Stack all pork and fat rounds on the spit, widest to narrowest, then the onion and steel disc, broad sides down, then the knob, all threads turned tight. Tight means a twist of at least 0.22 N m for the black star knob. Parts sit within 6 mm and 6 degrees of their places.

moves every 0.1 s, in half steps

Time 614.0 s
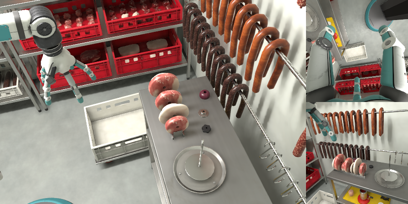C550 R416681422500600500439500579158t500410647i585472647m553573647r447573647l415472647e324610378

R499498498
Ri502499499l498499499
Ri510497495l490497495
Ri519494489l481494489
Ri518494489l482494489
Ri516495489l484495489
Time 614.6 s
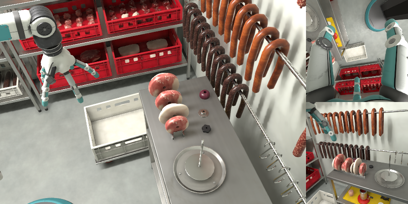C550 R416681422500600500439500579158t500410647i600467639m553573647r447573647l400467639e324610378

Ri512496490l488496490
hold
Ri505499496l495499496
hold
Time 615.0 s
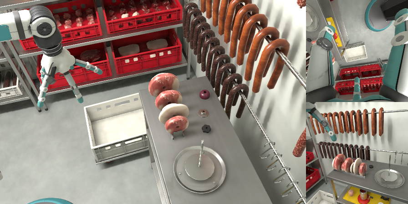C550 R416681422500600500439500579158t500410647i612464629m553573647r447573647l388464629e324610378

R507504496499500498500t500504500i501500500m498497500r502497500l499500500
R522510494497498495500t500507500m496494500r504494500
R544522491492498490500t500510500m494492500r506492500
R565532489490498485500t500511500m494491500r506491500
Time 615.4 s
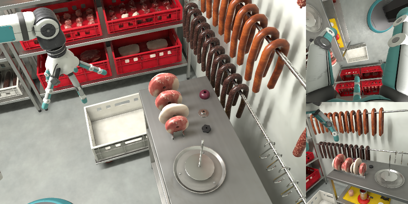C550 R421684421504600497438505578150t500417647i613464629m549567647r451567647l387464629e327611380

R585542486486496482500t500509500m494491500r506491500
R600550484484494477500t500507500m494491500r506491500
R609556482484494475500t500505500m493491500r507491500
R609556482484496475500t500505500m493491500r507491500
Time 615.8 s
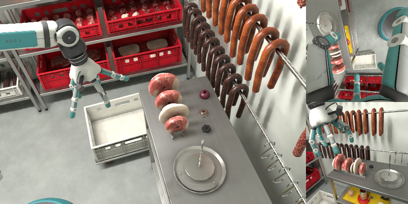C550 R442694418519597486437522574126t500427647i613464629m541556647r459556647l387464629e339615385

R611556481482496474500t500506500m493491500r507491500
R611556481482494474500t500507500m493491500r507491500
R611556481484494475500t500508500m493491500r507491500
R611556481484494475500t500508500m493491500r507491500
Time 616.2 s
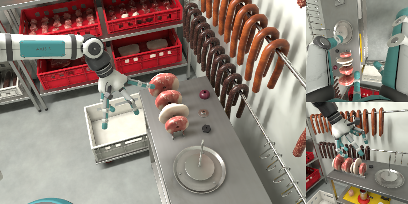C550 R466707414535590475440542568103t500435647i613464629m533546647r467546647l387464629e354622391

R611556481485494473500t500509500m493490500r507490500
R611558481485494473500t500509500m493490500r507490500
R604554483487496473500t500508500m493490500r507490500
R594550484488496476500t500509500m493490500r507490500
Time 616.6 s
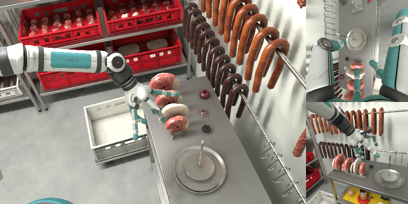C550 R491719411551579468447559560078t500446647i613464629m525535647r475535647l387464629e369634395

R574538487491496479500t500510500m493490500r507490500
R555526490494496484500t500511500m496495500r504495500
R531512492t500511499m497496499r503496499
R512504495499498496500t500511499
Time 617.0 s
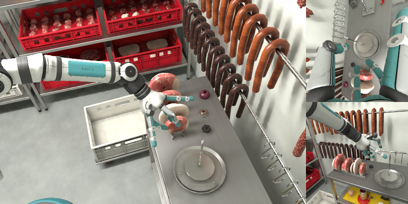C550 R504726409560572465452567556056t500458647i613464629m519527647r481527647l387464629e377643397

Rt500509500
Rt500506498i499500501m495494498r505494498l501500501
Rt500500501i500499500m500499500r501499500l500499500
Rt500502500
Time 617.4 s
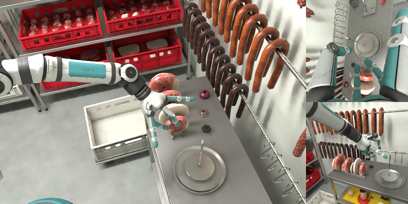C550 R504726409561571465452568556044t500467646i612464630m516523646r484523646l388464630e377643397

Rt500504499i500500499m499498499r501498499l500500499
Rt500514495i497501502m493491496r506491496l503501502
Rt500502501i501500499m500501501r499501501l499500499
Rt500503500i502500498m499499500r501499500l498500498
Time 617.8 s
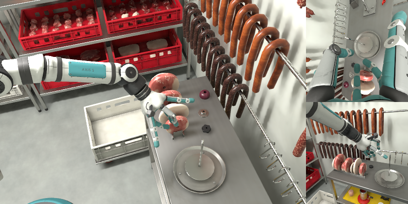C550 R504726409561571465452568556032t500475644i608465634m514519644r486519644l392465634e377643397

Rt500494503i502500498m504506503r496506503l498499498
R497496497i504499496m503504501l496499496
Ri504499496l496499496
R497496497i507497493l494498494
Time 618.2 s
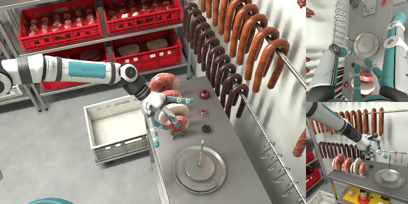C550 R504725408561571465452568556045t500470647i608465634m518525646r483524647l392465633e377643397

Rr499501500l496499496
Ri506498494
R497498503t500501500i504499496m499499500r500499500l496499496
R491502516504502499500i504499496l496499496
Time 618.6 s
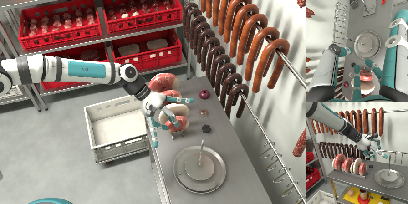C550 R504725409561571465452568556046t500469647i610464631m518525646r482525647l392465633e377643397

R484508535511504497500l496499496
R475512560519506497500
R468516580524506496500
R459518597528508495500i503499497
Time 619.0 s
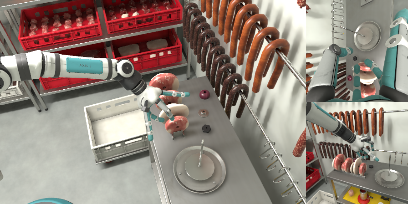C550 R499728421561574472456561566044t500470647i611464631m517524646r482524647l392465633e375642400

R452522607533510494500
R451522609535510495500l494498494
R451522609535508495500
R451522609535508495500l496498496
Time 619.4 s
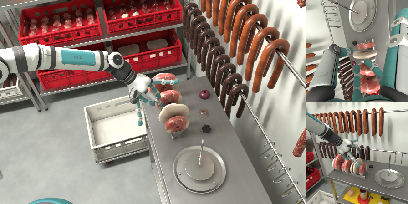C550 R489733445563576486464545582044t500470647i612464630m517524646r482524647l390465632e370641407

R453522610535508495500l496498496
R456524606535508495500
R461526603532510496500
R464528600532508496500
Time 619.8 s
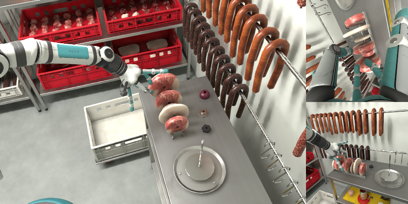C550 R480739469565576500471524593044t500470647i612464630m517524646r482524647l388463630e367643414

R472528596530506496500
R479530583528506495500
R487528571524506496500
R497524549519504497500
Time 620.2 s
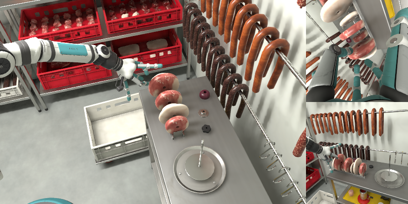C550 R476746489568572512477506597044t500470647i612464630m517524646r482524647l388463630e367649422

R502520530513502497500
R505510512507502498500
hold
hold
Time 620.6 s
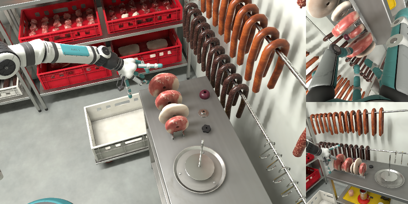C550 R476749493569570515478500598044t500470647i612464630m517524646r482524647l388463630e368652424

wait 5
R501498496
hold
R499498496
hold
hold
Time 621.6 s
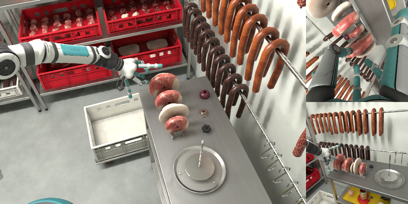C550 R476749493569571515478500598044t500470647i612464630m517524646r482524647l388463630e368652424

R506506500t500499500m501501500r500501500
R517518505
R526528505
R530528504
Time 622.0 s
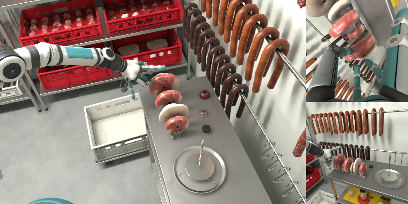C550 R480753495569571515478501598046t500469647i612464630m518525646r482525647l388463630e370657425

R528526504502500501500
R526524503
R522522502
R518520501
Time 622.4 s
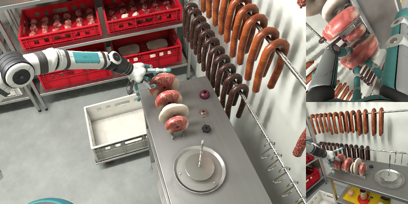C550 R486759496569571515478500598046t500469647i612464630m518525646r482525647l388463630e374666427

R512512501
hold
hold
hold
hold
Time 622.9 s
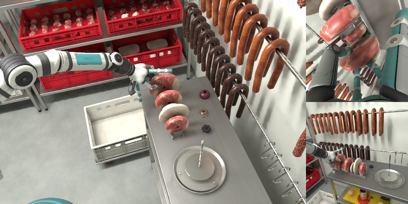C550 R487760496569571516478500598046t500469647i612464630m518525646r482525647l388463630e375668427

Rt500502500i501500499m499499500r502498500l499500499
Rt500506500m497496500r504495500
Rt500509500m495493500r505492500
Rt500511500m494491500r506491500
Rt500511500m493490500r503495500
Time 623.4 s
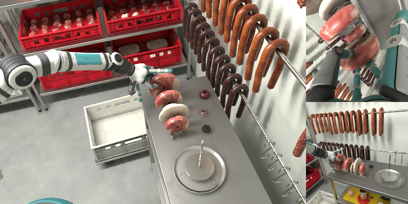C550 R487760496569571516478500598031t500478647i611464631m514520647r486519647l389464631e375668427

Rt500505500m497496500r501499499
Rt500506496m497496497r504493496
Rt500515490i499500501m492489492r510485491l501500501
R501494496t500523485i496501504m488482487r514480487l504501504
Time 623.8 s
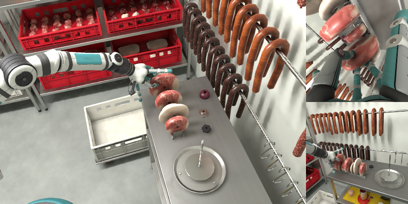C550 R487760496569571516478500598025t500480647i611464631m512517647r488517647l389464631e375668427

R499478496t500525484i493502506m488482487r514480486l507502506
R499456496t500525483i492502506r513480486l508503506
R499430496497498497500i493502505m490483488r510480487l506502505
R500408494489496493500t500525483m492483490r507479488l505502504
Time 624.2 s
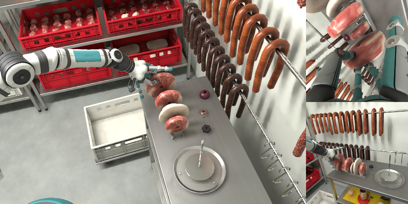C550 R488753496569571515478501597020t500481646i602466638m508516644r494516645l397467638e374664426

R502392486480494488500i494502504m494483491r505479488l506502504
R507384473473494484500i494502504l503501502
R515390454466492480500
R522404434460492479500i496502502m496482491r504478488l502501501
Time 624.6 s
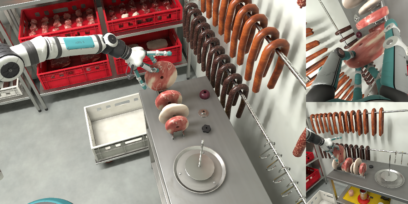C550 R489730491576565506474522594020t500481646i597468642m508516644r493516645l401468641e370654423

R530426415456494480500
R533444401454494479500t500526483i498501501m497481491r503478488
R535464394456494480500t500525483i496501502r502478488l503501502
R535476389455494481500
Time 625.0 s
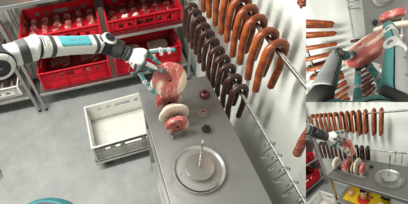C550 R497718470584553491475555580019t500481646i593470643m507515644r493515645l404469642e369647417

R535488387457494482500m499481491r502478488l503501501
R533494387459496483500
R533500389461496485500t500526482i498501501m501481491r502478488
R531502388461496485500m501481492r501478489l503501501
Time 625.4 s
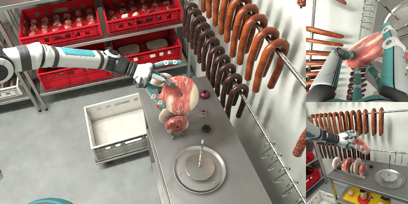C550 R505716446590538480479579558019t500481646i590471645m507515644r492515645l407470643e372644410

R531506386461496485500
R532510384461496485500t500527482m503481492r500478489l503501502
R530514382462496487500
R530514384461498489500
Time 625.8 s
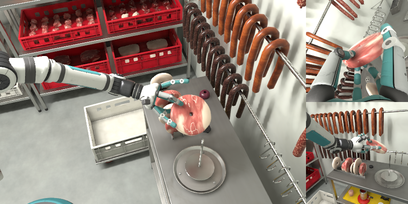C550 R512719421594523474485593533019t500480646i589471645m507515644r492514645l410471645e377646402

R527516393463498490500m504481493r499478490
R527530393467500493500t500527482m494484490r514484487
R533540405471500498500
R528536429479502500500t500531481m503487496
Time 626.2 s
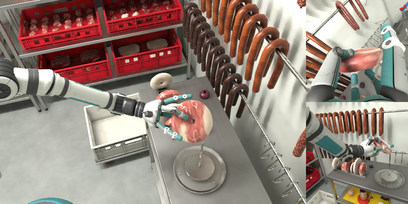C550 R515720405596511474491599508022t500476648i589471645m493511636r482506643l411471645e382649396

R519530455489504503500
Rm510491501r522493490
hold
R518520478499506502500
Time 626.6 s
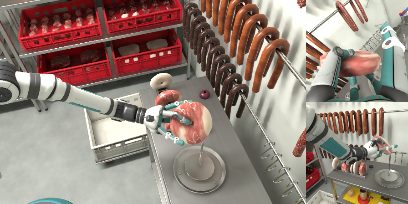C550 R516721402596510474491600503024t500476648i589471645m490510634r479503642l411471645e383649394

hold
hold
R516520480
R511512484
R505504489
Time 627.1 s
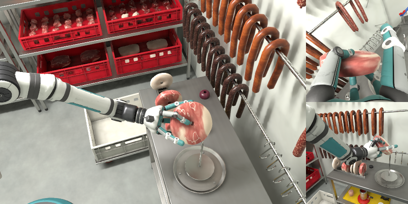C550 R516721401596510474491599503024t500477647i589471645m490511634r479504642l411471645e382648394

R502496494
R496488499
R491482502
R487476509t500525484m503482493r517484486
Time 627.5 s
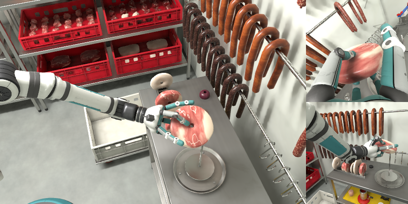C550 R516720401595511472489599503020t500482646i589471645m500517641r488515646l410471645e381647394

R487480511t501522486m495480488r511478485
hold
Rt501522486m492480487r509477485
R498496499t502522487m492480487r509476485
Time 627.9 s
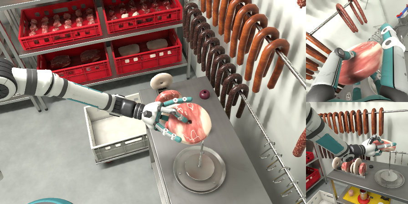C550 R514718403595511472489599503020t500482646i589471645m500517642r489515646l410471645e380645395

Rt502521487m491481486r508476485
Rt502522487
Rt502522487
Rt503522487r511478485
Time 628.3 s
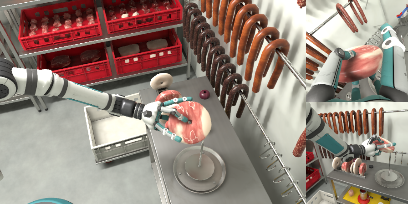C550 R514718403595511472489599503021t500481647i589471645m495516639r484511646l410471645e379645395

Rt503522487
R498496499501500498500t503522487m496482488
R503496497497500497500t503522487
R509494490491500495500t503522487r513479485
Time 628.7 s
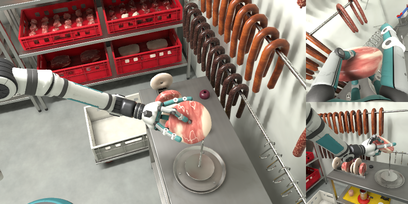C550 R514718403595510471490599502022t500480647i589471645m493515638r482510645l410471645e380646395

R516496486485500494500t503522487r513479485
R518500486477500492500t503522487m497483488
R518504486472500490500t503522487
R519506484468500487500t503522487
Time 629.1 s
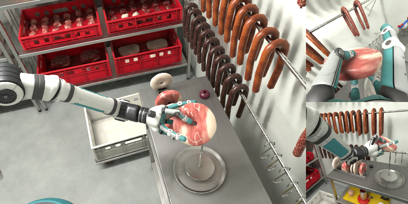C550 R519718400596501470495599486023t500480647i589471645m491515637r481509645l410471645e384651395

R519506484468500487500t503522487
R519510484470500490500t503522487r514480485
R519512484475500491500t504521487
R519516484481500493500t504521487
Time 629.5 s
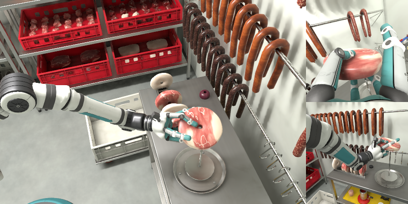C550 R523721397595488472502594465023t500480647i589471645m490514636r480508644l410471645e389661394

R518518486489500495500t504522487
R513524489t504522487m500485491
R506518493t504522487
R499508498501498498500t504522487
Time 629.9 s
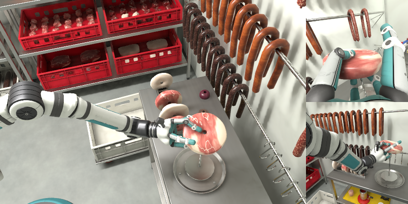C550 R527726395595485472503592460024t500479647i589471645m490513636r479507644l410471645e393668393

Rt504522487
Rt503522487
R498494499t503522487
Rt503522487
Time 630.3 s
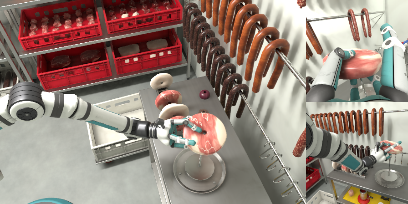C550 R527726395595484473504592460024t500479647i589471645m490513636r479507644l410471645e393668393

Rt503522487m500485491
Rt503522487
Rt503522487
Rt503522487
Rt503522487r516481485
R495494503t503522487
Rt503522487
Rt503522487
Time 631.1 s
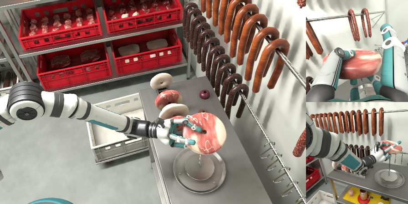C550 R527726395595484473504592460024t500479647i589471645m490513636r479507644l410471645e393668393

Rt503522487
Rt503522488
Rt503522488
R495500495t503522488
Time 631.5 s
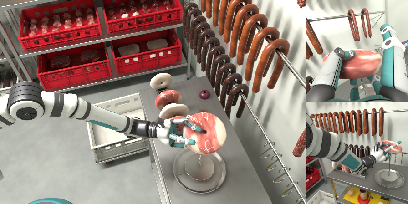C550 R527726395595484473504592460024t500479648i589471645m490513636r479506644l410471645e393668393

R496506491t503522487
R496510491t503522487m500485491
R496510493t503522487
R497512497t503522487
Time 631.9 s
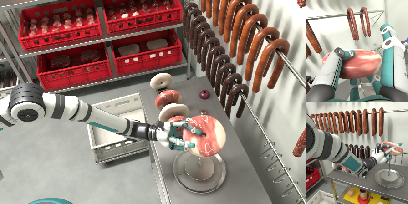C550 R526729393595484473504592461024t500479648i589471645m489513635r479506644l410471645e393669392

R498512499t503523487
R498512499t503522487
R496514499t503522487
R496514501t503522487
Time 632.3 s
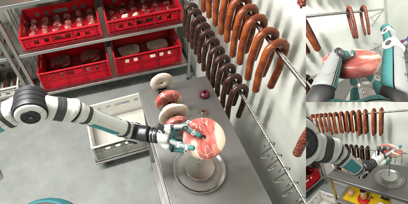C550 R526733393595484473504592460024t500479648i589471645m489513635r479506644l410471645e394672392

R497512503t503522487
R497512503t503522487
R497514503t503522487
R498514501t503522487
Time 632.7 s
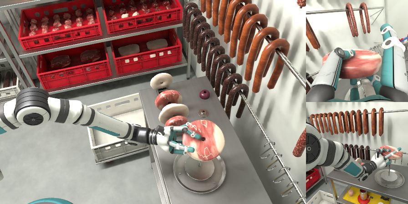C550 R526736394595484473504592460024t500479648i589471645m489513635r479506644l410471645e395675393

R498516501t503522487
R496520501t503522487
R496526501t503523487
R498526501t503525485m510489500r515484486
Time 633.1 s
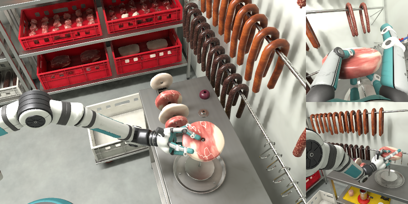C550 R526738394595482473506592460022t500476648i589471645m491510635r481504643l410471645e396679393

Rt503527485r513484487
Rt503528484m507491499
Rt503527484m507489498
Rt503527484m506488497
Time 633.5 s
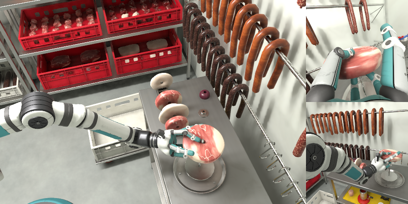C550 R526742394595484473504592460021t500477648i589471645m493512637r482506644l410471645e396680393

Rt503527484r511482485
Rt503527484
Rt503527484r510481485
R496498499t502522488m503491498r509485489
